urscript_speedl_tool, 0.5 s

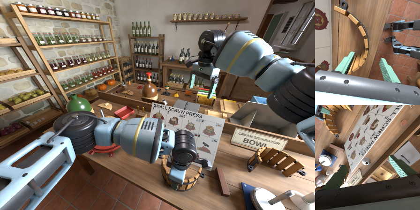R 207 232 465, 2 100 0, -45 0 89, 110. L 80 488 190, 0 100 0, -40 0 -92, 67. Base. Camera 637, 0 56 83, 100 0 0

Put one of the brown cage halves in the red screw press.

speedl(in_tool([0.000, 0.000, 0.000, 0.00, 0.00, 0.00]), a=5) # right
rq_move(0) # right
speedl(in_tool([0.002, -0.009, 0.042, 0.00, 0.00, -0.03]), a=5) # left
rq_move(107) # left
set_base([0.000, 0.000, 0.000])
